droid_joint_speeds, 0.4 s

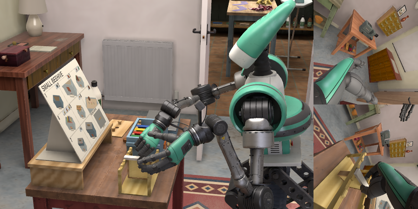R joints 72 10 -77 96 42 -55 -21, 485 190 113, 58 5 -81, -9 100 0, 6, tips 15 32 124, 15 62 125, 6 44 71, -9 40 63, -21 39 56. L joints 1 25 65 143 37 -88 108, 356 538 334, 98 -5 -17, 2 -92 39, 96, tips 15 12 123, 21 -106 124, 4 -106 125, -13 -107 122, -28 -104 102. Torso joints 222. Base. Camera -2 1733 952, 25 -90 -36, -96 -26 0

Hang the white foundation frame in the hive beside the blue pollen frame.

[0.23, -0.05, 0.20, 0.07, 0.25, -0.27, -0.02, 1.00, 0.000, 0.003, 0.000, 0.000, 0.000, 0.000, 0.000, 0.000, -0.007, 0.000, 0.000, -0.007, 0.000, 0.003, -0.006, 0.00, 0.00, 0.00, 0.00, 0.00, 0.00, 0.00, 0.00, 0.000, 0.000, 0.000, 0.000, 0.000, 0.000, 0.000, 0.000, 0.000, 0.000, 0.000, 0.000, 0.000, 0.000, 0.000, 0.000, 0.000, 0.000, 0.000]
